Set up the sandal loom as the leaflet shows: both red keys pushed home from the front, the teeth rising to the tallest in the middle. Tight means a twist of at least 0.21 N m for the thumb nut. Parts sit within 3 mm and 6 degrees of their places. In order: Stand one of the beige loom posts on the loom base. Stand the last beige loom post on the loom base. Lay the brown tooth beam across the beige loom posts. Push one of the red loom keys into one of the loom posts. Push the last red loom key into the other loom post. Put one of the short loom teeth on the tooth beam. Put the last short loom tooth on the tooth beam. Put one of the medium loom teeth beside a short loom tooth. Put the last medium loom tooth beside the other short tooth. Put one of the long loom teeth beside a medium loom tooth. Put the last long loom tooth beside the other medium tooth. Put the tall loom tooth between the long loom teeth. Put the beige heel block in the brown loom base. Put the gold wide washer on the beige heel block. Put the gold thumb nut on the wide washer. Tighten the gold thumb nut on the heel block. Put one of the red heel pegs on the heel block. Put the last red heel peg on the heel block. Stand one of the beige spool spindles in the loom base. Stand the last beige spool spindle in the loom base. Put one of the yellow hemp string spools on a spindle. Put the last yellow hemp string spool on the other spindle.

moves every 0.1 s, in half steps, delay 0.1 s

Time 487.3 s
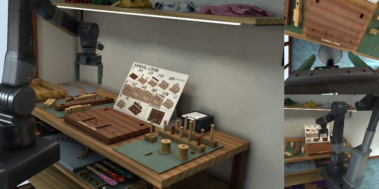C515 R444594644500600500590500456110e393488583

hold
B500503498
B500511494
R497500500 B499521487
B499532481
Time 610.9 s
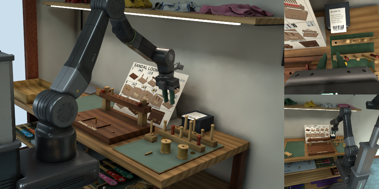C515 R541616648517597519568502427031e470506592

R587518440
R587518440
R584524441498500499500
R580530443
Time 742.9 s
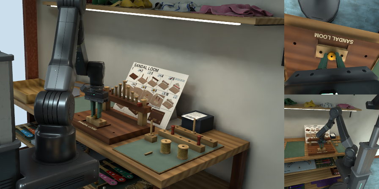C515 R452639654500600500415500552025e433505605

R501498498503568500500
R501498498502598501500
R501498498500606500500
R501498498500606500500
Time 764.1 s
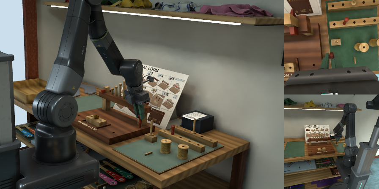C515 R500625621520597517568499427016e447493577

R401498556
R401498559
R403498563
R406500562
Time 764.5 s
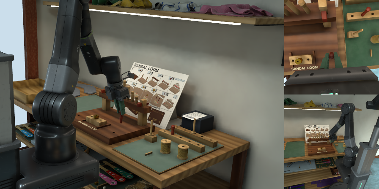C515 R481625631520597517568499427016e440493578

R412502561
R430506550
R451510536
R472514521
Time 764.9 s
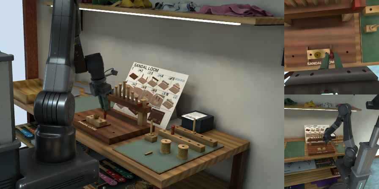C515 R462626643520597517568499427016e432494584

R484514511
R495508504
hold
hold
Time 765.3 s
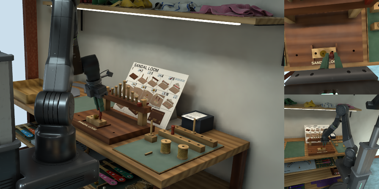C515 R458628647519597517568500427016e431496588

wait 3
R502500497
hold
R502500497
hold
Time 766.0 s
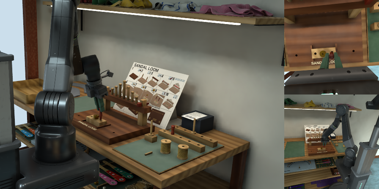C515 R458628647519597517568500427016e431496588

hold
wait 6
R501502498501500498500
R503504500500500497500
R503506500500500497500
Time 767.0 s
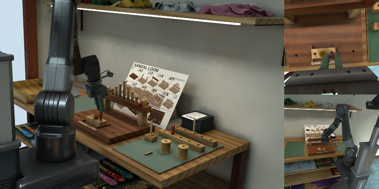C515 R459629646519596518568500427016e431496588

R500508500
R500510497
R501508498
R501508498
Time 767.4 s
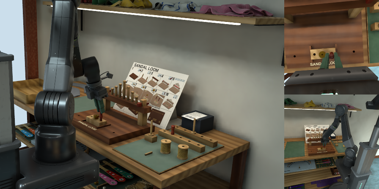C515 R459631647521596517568499427016e431497590

R501510498
R500510497
R500508497
R500508497
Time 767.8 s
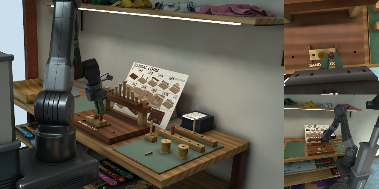C515 R459633647521596517568499427016e431498592

R501510498
R500510500
R500508500
R500508497
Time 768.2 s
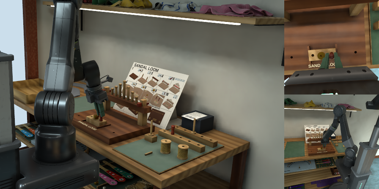C515 R459635647521596517568499427016e431498594

hold
R500500500
hold
hold
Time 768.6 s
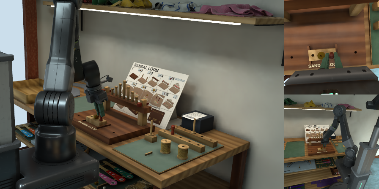C515 R459635647521596518568499427016e431498594

R500500497
hold
hold
R500500497500500500512
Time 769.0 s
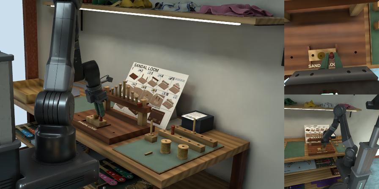C515 R459635647521596518568499427016e431499594

hold
hold
hold
R500494497
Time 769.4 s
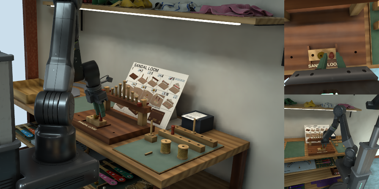C515 R459635647521596517568499427028e431499594

R495476494
R497458490
R515452486
R542460484500500500506
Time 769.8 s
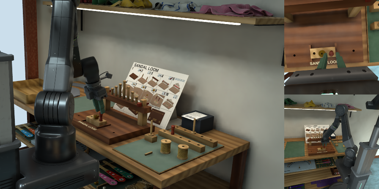C515 R458629645521596518568499427028e430496589

R574468481
R598474476
R609480474
R611486475500500500500
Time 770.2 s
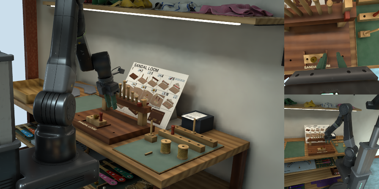C515 R475622641520596518568499427034e436493582

R612492477
R612496477500502500500
R614502475
R614506475500500500500
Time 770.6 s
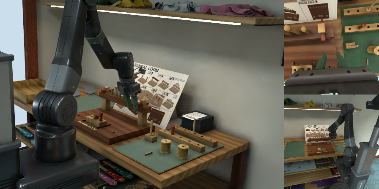C515 R499621637519596518568500426034e446494581

R612512477
R611518475
R609522474
R605522476
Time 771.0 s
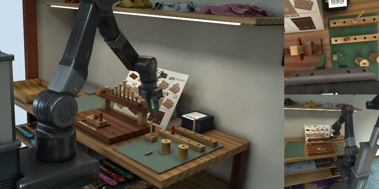C515 R523624632519597518568500427034e459499584

R587520480
R566516485
R546510489
R529508492
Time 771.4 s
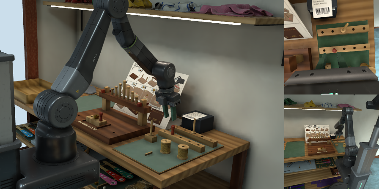C515 R541628628519597518568500427034e472505586

R514504495
R503500500500500500500
hold
hold
R498498499
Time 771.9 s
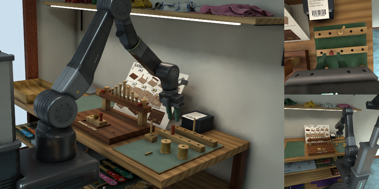C515 R543629628519597518568500427034e475506587

hold
hold
R497498500
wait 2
R498500499
R498516499
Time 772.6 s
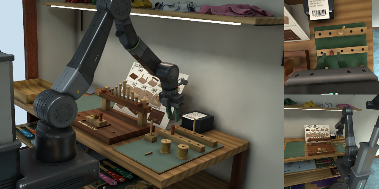C515 R543629628519597518568500427034e475506587

R497532500499502502500
R497538500
R498536499
R498526499
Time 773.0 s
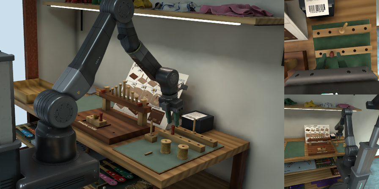C515 R543636628518597517567500426034e477509590

R498518499
R498510499
R498506499501500498466
R498502499
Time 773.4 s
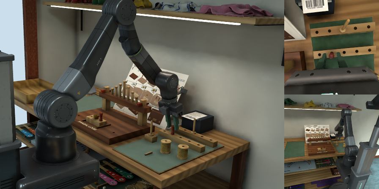C515 R543640628519597517567500426034e480511592

hold
R498500499
hold
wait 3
R498482499
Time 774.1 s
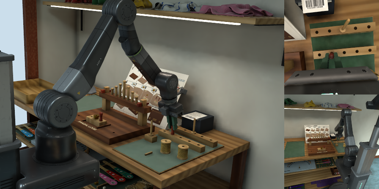C515 R543640628519597518567500426016e480511592

R496462499
R485452504
R467454510
R440454520
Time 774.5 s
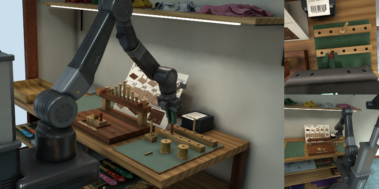C515 R541633629519597518567500426016e476508589

R418456526
R407458531
R403462533
R403464533
